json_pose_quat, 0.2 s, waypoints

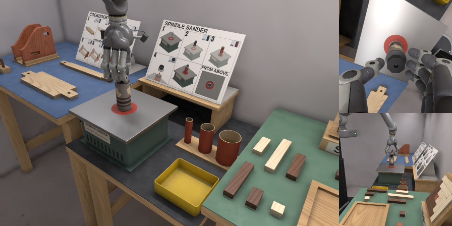R 612 76 1034, 0 0 -100, -85 -52 0, 51, tips 0 -38 176, 30 37 178, 0 37 178, -30 37 178. Camera 129 -654 1399, 60 60 -53, 71 -70 3
{"arm": {"position": [0.612, 0.076, 1.034], "rotation": [0.001, 0.873, -0.488, 0.000], "gripper": 0.051, "thumb": [0.000, -0.038, 0.176], "index": [0.030, 0.037, 0.178], "middle": [0.000, 0.037, 0.178], "ring": [-0.030, 0.037, 0.178]}}

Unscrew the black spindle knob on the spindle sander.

{"arm": {"rotation": [0.001, 0.873, -0.487, 0.001], "gripper": 0.052, "index": [0.030, 0.037, 0.177], "ring": [-0.030, 0.037, 0.177]}}
